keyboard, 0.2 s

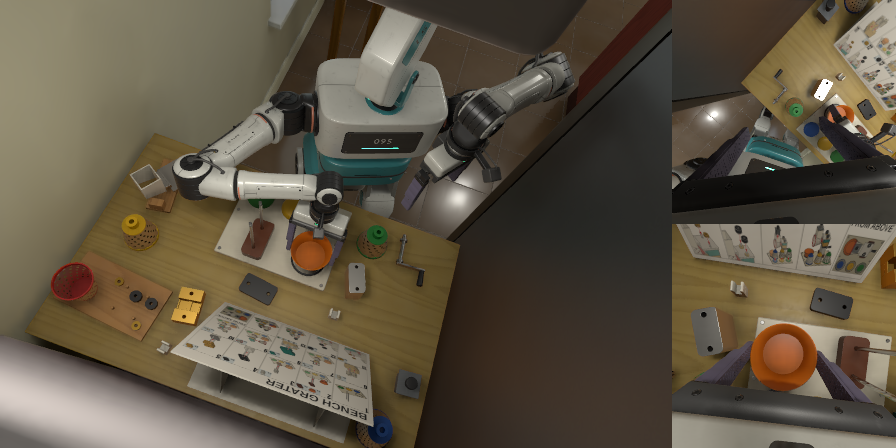R 75 1094 401, -8 97 -24, -95 0 32, 111. L 319 812 461, 0 100 0, -81 0 -58, 128. Base. Camera 1171, 12 91 40, 99 -13 0

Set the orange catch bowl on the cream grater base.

R> a2 f9 w2 x3
